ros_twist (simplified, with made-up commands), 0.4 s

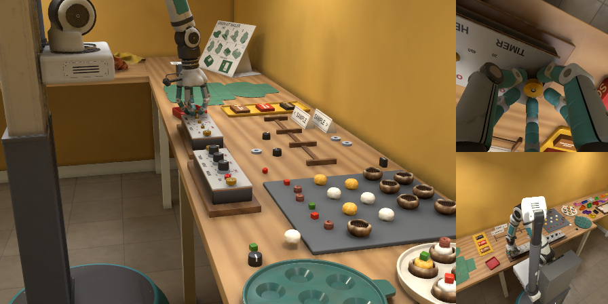R 442 98 78, 7 -1 -100, 57 82 4, 34, tips 0 -25 147, 24 -8 147, 14 20 147, -14 20 146, -23 -8 146. Base. Camera 86 -1639 528, 25 91 -32, 96 -27 -1

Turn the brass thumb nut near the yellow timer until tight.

twist: {linear: {x: -0.001, y: -0.001, z: 0.000}, angular: {x: 0.00, y: 0.01, z: 1.45}}
gripper: {position: 0.034}
thumb: {thumb_x: 0.000, thumb_y: 0.000, thumb_z: 0.000}
index: {index_x: 0.000, index_y: 0.000, index_z: 0.000}
middle: {middle_x: 0.000, middle_y: 0.000, middle_z: 0.000}
ring: {ring_x: 0.000, ring_y: 0.000, ring_z: 0.000}
little: {little_x: 0.000, little_y: 0.000, little_z: 0.000}
cmd_vel: {linear: {x: 0.000, y: 0.000}, angular: {z: 0.000}}
